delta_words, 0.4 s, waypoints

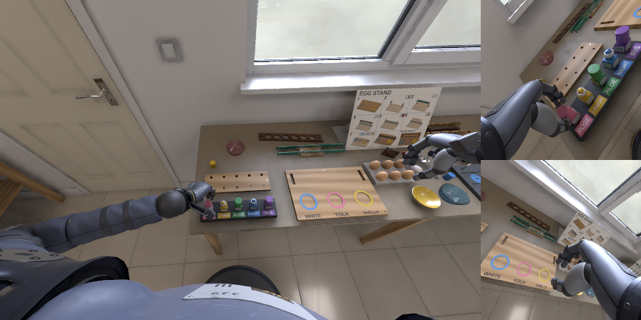R 436 362 251, 0 100 0, 16 0 99, 29, tips 15 25 124, 23 69 125, 6 69 125, -10 40 66, -22 39 59. L -127 632 280, 3 100 -1, -35 0 -94, 34, tips 15 -22 125, 24 -71 125, 6 -71 125, -10 -40 66, -21 -39 60. Base. Head 9 53. Camera 1504, 0 79 61, 100 0 0

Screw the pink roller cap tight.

R right 0 close 1t500500500i500500500m500500500r500500500l500500500 L down 1 ccw 2 tipleft 1 close 2t500498500i500501500m500502500r500500500l500500500 B500500500
